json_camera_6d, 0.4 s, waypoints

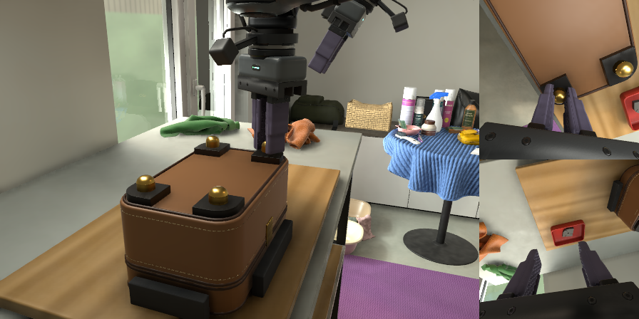R 156 -184 757, -47 82 33, -31 20 -93, 56. L 43 -25 566, 0 95 33, -55 -27 79, 19. Base. Camera 319, 0 -95 -33
{"right": {"position": [0.156, -0.184, 0.757], "rotation": [0.826, 0.542, -0.158, -0.309, 0.201, -0.930], "gripper": 0.056}, "left": {"position": [0.043, -0.025, 0.566], "rotation": [-0.836, 0.177, -0.520, -0.549, -0.274, 0.790], "gripper": 0.019}, "base": [0.000, 0.000, 0.000]}

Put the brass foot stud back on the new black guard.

{"right": {"position": [0.155, -0.185, 0.758], "rotation": [0.828, 0.539, -0.157, -0.309, 0.204, -0.929], "gripper": 0.056}, "left": {"position": [0.042, -0.024, 0.566], "rotation": [-0.958, -0.100, 0.269, 0.287, -0.310, 0.906], "gripper": 0.010}, "base": [0.000, 0.000, 0.000]}
